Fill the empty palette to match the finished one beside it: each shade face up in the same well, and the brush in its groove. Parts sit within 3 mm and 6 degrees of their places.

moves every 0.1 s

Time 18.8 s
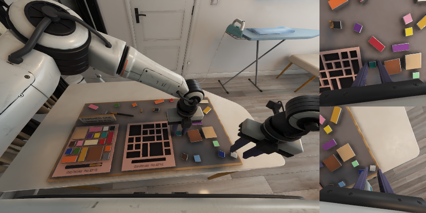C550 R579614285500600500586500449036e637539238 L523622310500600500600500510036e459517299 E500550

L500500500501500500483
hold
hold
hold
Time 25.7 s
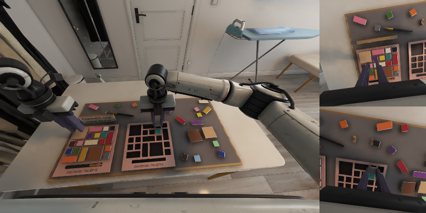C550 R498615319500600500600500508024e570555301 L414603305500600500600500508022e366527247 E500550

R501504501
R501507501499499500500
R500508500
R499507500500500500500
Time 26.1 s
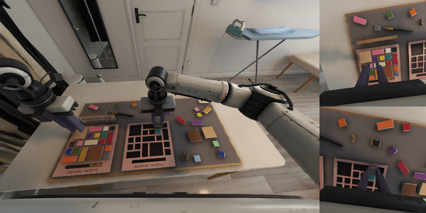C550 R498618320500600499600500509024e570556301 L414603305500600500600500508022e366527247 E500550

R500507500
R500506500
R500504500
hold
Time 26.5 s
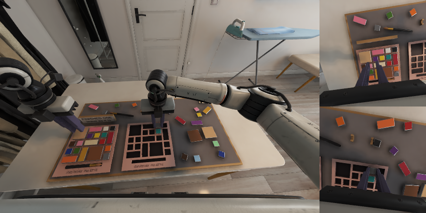C550 R498620320500600500600500509024e570557301 L414603305500600500600500508022e366527247 E500550

hold
R500500500500500500510
R500500500500500500508
hold
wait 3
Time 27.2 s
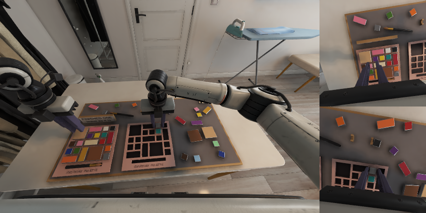C550 R498620320500600500600500509032e570557301 L414603305500600500600500508022e366527247 E500550

R500499500 L501500501
R500495500 L503500504500497500500
R501489501500501500500 L507501507500492500500
R503485506500504500500 L513501513500486500500
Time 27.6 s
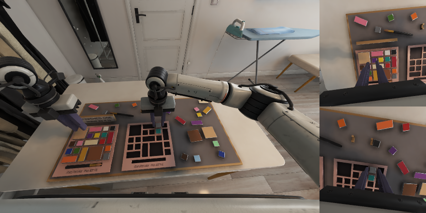C550 R498617320500600500600500507032e571556301 L416604307500600500599500517022e367526250 E500550

R506483512500509500504 L518502519500480500500
R510487522500518500500 L524503525500473500500e517486534
R514492532500526500500 L529504529500468500500e522485538
R520496542500534500500 L531505532500464500500e526487539
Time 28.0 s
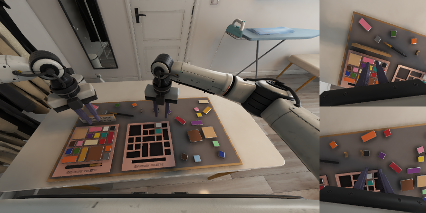C550 R503612331500600500597500476036e571553302 L427605318500600499583501556022e374520265 E500550

R523497550500540500500 L532505533501463500500
R524499553500542500500 L532505532501464500500
R523502551501541500500 L530506530501466499500
R520505545501537500500 L526505526501470499500
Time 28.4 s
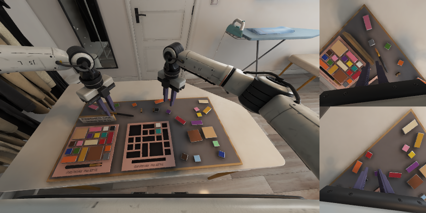C550 R513612354500600499565499424036e569550303 L440607332500600499543501590022e388518281 E500550

R516506538501530500500 L521504522501476499500
R511505527501521499500 L515502516501483500500
R507504517502513499500 L509501509501490500500
R503502508502506500500 L504501504501495500500
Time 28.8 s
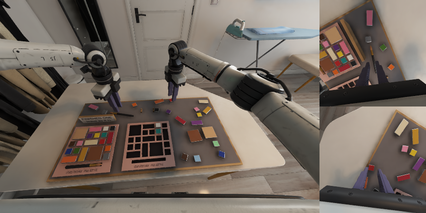C550 R518614364500600499540499408036e562548303 L446608338500600500521500598022e395518287 E500550

hold
hold
hold
hold
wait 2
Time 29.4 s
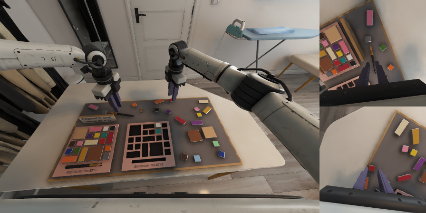C550 R518614364500600500540500408036e563548303 L446608338500600500520500598022e395519288 E500550

R499507502500502500500
R498514503500505500500
R498516502
R499513501
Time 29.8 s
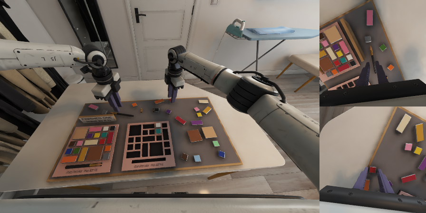C550 R517619365500600500536500407036e560550303 L446608338500600500521500598022e395519288 E500550

R499509500500500500500
R500506500
R500503500
hold
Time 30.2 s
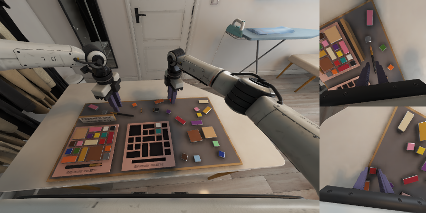C550 R517622365500600500536500407036e559551303 L446608338500600500521500598022e395519288 E500550

hold
hold
R500500500500500500483
hold
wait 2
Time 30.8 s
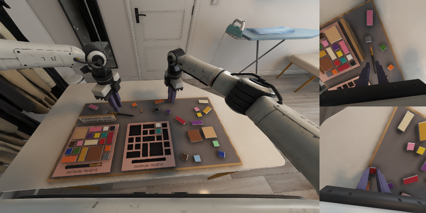C550 R517622365500600500536500407025e559551303 L446608338500600500521500598022e395519288 E500550

hold
hold
R499493497500498500493
R498482491500495500504
R495478482500489500500
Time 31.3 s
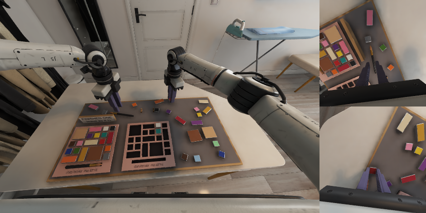C550 R517618363500600500539500408024e562550303 L446608338500600500521500598022e395519287 E500550

R492485471500483500500e521505498
R488493459499476500500
R485496449499470500500
R484497443499466500500
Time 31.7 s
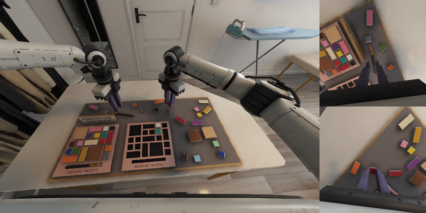C550 R512613346500600501568501427024e572553301 L446609338500600500521500598022e395519288 E500550

R482499438498463500500
R482501438498463499500
R482503440499464499500
R484505446499467500500
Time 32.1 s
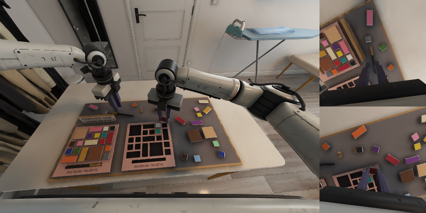C550 R504613320500600501596500473024e576556300 L446609338500600500521500598022e395519288 E500550

R487505454498473500500
R489505465498479500500
R492504477499486500500
R496502487500492500500
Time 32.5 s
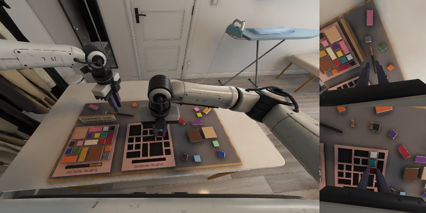C550 R500615304500600500600500506024e574557300 L446609338500600500521500598022e395519288 E500550

hold
hold
R500500500499500500500
hold
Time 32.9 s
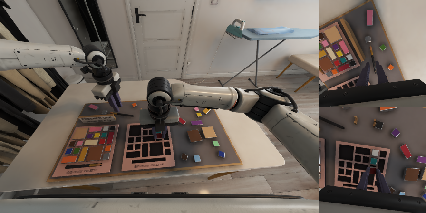C550 R499615303500600500600500509024e574557300 L446609338500600500521500598022e395519288 E500550

hold
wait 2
R499504500 L500504501500499500500
R499507500 L500511501500497500500
R500508501 L500522501500496500500e503508504
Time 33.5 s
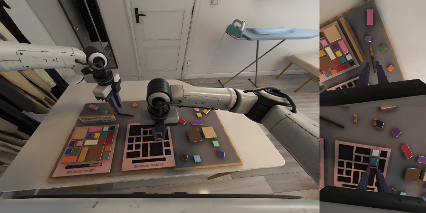C550 R499617303500600499600500509024e574558300 L446611338500600500519500598022e396520288 E500550

R500507500 L500528502500496499500e505510506
R500507500 L500525501
R500507500 L500517500500500500500
L500510500
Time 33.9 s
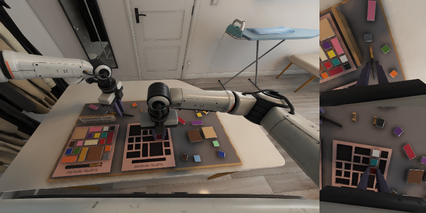C550 R499620303500600499600500509024e574559299 L446621339500600500515500599022e397524290 E500550

L500506500
hold
R500500500
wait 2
R500500500500500500510 L500500500500500500485
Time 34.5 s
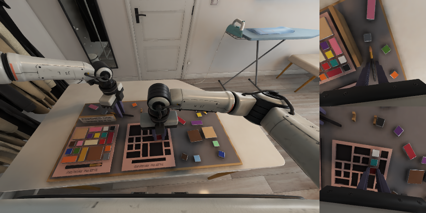C550 R499620303500600500600500509024e574560299 L446622339500600500515500599022e397524290 E500550

R500500500500500500508
hold
hold
hold
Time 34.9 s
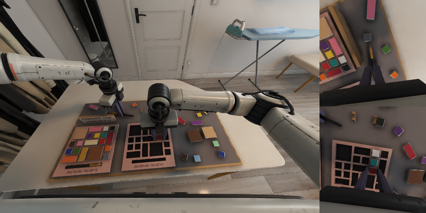C550 R499620303500600500600500509032e574560299 L446623339500600500515500599010e397524290 E500550

hold
R500497500e499501500 L500497500
R500491500e499500500 L500492500500500500496
R502486502500502500500 L501487499500502500504
R507484505500505500500 L503484496500506500500
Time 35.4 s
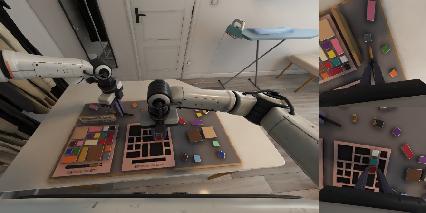C550 R500617303500600500600500508032e574559300 L447619338500600500517500599010e397523290 E500550

R514486512500510500504 L507486490500513500500
R522491519500515500500 L511491485500521500500
R531495526500521500500 L514495479500528500500
R538496532500527500500 L518496475499535500500
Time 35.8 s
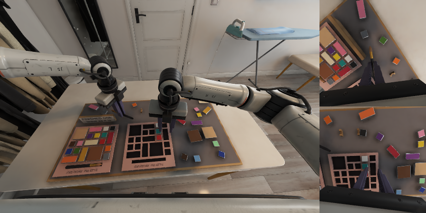C550 R509613311500600500599500485036e582557298 L451615332500600501545499589010e396521288 E500550

R543496537500530500500 L521496471499540500500e502495500
R546497540500532499500 L522497469500543500500e504494501
R548498541500534499500 L522498468500545500500e505496502
R548499541501534500500 L523498468499545500500
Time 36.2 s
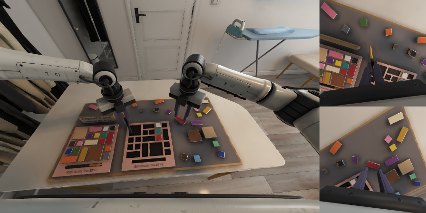C550 R529611329500600499580500440036e594555294 L460613319500600501590500544010e397518289 E500550

R548500541501533500500 L523499468499545500500
R548501541500533499500 L522500467499545500500
R546503540500533499500 L522501467500545500500e514497508
R544504538501531499500 L523501468500545500500
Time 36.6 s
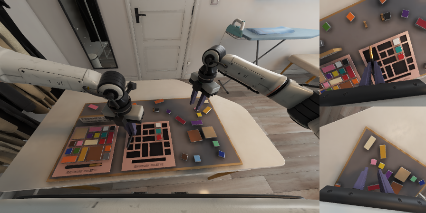C550 R549612346500600499541499409036e600553292 L470613305500600500597500476010e402518292 E500550

R540505534501528499500 L523501468499545500500
R534505529501524500500 L522503468499545500500
R525504522501518500500 L522504469500543500500e524501511
R516504515501511499500 L521503470500541500500e526499510
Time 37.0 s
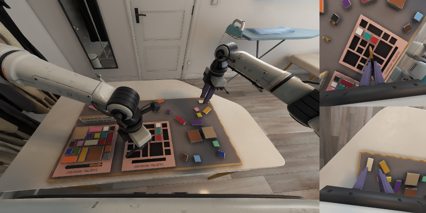C550 R565614359499600499505499400036e599552292 L480614291500600500561500420010e411518296 E500550

R508503508501506499500 L519503473500538500500e525500509
R503501503 L516504477499532499500e522502507
R500500501 L512504483499524499500
L508503488500516500500
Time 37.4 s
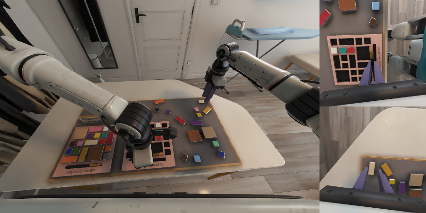C550 R567614361500600500499500400036e598552293 L487616281500600500516500401010e421519300 E500550

L504502493500509500500
hold
hold
hold
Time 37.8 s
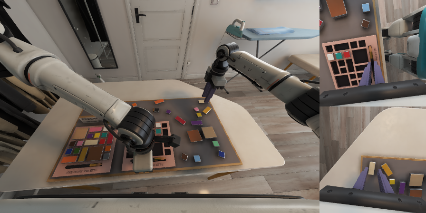C550 R567614361500600500500500400036e598552293 L489617279500600500507500400010e423519300 E500550

hold
hold
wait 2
R499507502 L501503501
R499514504 L501507501500499500500
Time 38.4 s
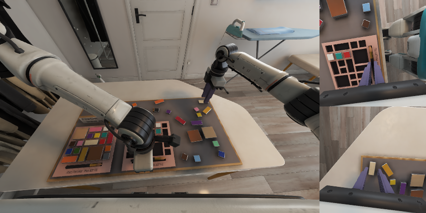C550 R566616362500600500500500400036e598552293 L489617279500600500508500400010e423520301 E500550

R499517503 L500508501
R500515500 L500506500
R500510500 L500505499
R501506500 L500504500
